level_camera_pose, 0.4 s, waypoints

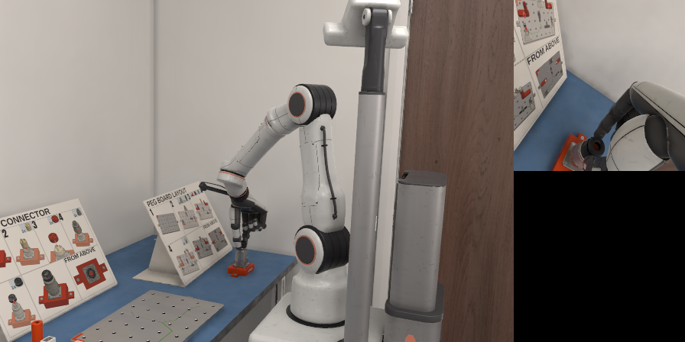R -35 506 1676, -1 100 1, 40 -1 91, 16, tips 21 39 177, 21 91 179, 9 62 105, -14 57 94, -30 56 84. Base. Camera 614, 0 15 99, 100 -3 0
R491627669499600501540499591016t500500500i500500500m500500500r500500500l500500500 B500500500

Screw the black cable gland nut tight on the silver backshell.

R491627669500600501580500560000t503522493i503478492m500500492r500500493l501501494
